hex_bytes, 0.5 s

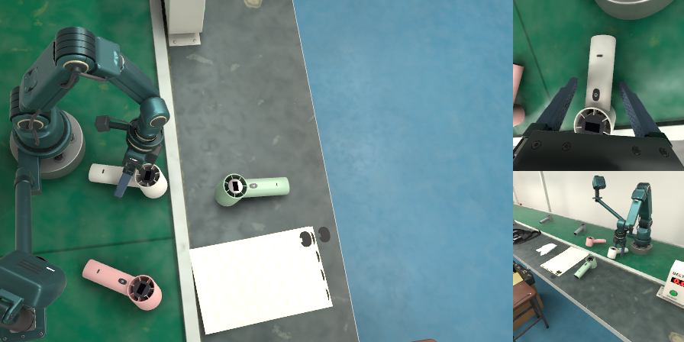R -101 1229 407, -27 93 -24, 22 30 93, 69. Camera 1260, 14 93 33, 99 -14 0

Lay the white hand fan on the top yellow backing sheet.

8007FA804800800800A69
